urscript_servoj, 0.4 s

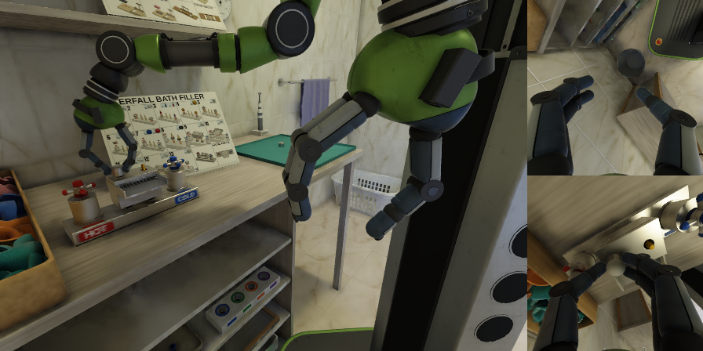R joints -7 13 76 12 -54 160, 597 -144 135, -5 -2 -100, -92 -38 5, 21, tips 0 -20 146, 12 18 146, -12 18 147. L joints 0 -44 136 0 -110 -1, 210 221 202, 37 0 -93, -93 0 -37, 60, tips 0 39 145, 12 -38 146, -12 -38 146. Torso joints 836. Base. Camera 286 414 314, -4 -93 -36, -100 5 -2
servoj([-0.1184, 0.2304, 1.3341, 0.2013, -0.9449, 2.8011]) # right
rq_move(213) # right
set_thumb([0.000, -0.020, 0.146]) # right
set_index([0.012, 0.018, 0.146]) # right
set_middle([-0.012, 0.018, 0.147]) # right
servoj([0.0064, -0.7668, 2.3702, -0.0002, -1.9160, -0.0109]) # left
rq_move(134) # left
set_thumb([0.000, 0.039, 0.145]) # left
set_index([0.012, -0.038, 0.146]) # left
set_middle([-0.012, -0.038, 0.146]) # left
set_torso([0.836])
set_base([0.000, 0.000, 0.0000])

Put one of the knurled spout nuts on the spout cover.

servoj([-0.0511, 0.3130, 1.2478, 0.5957, -1.3021, 1.9230]) # right
rq_move(176) # right
set_thumb([0.000, -0.029, 0.146]) # right
set_index([0.012, 0.026, 0.146]) # right
set_middle([-0.012, 0.028, 0.147]) # right
servoj([0.0045, -0.7662, 2.3696, -0.0005, -1.9163, -0.0089]) # left
rq_move(133) # left
set_index([0.012, -0.039, 0.147]) # left
set_middle([-0.012, -0.039, 0.147]) # left
set_base([0.000, 0.000, 0.0003])
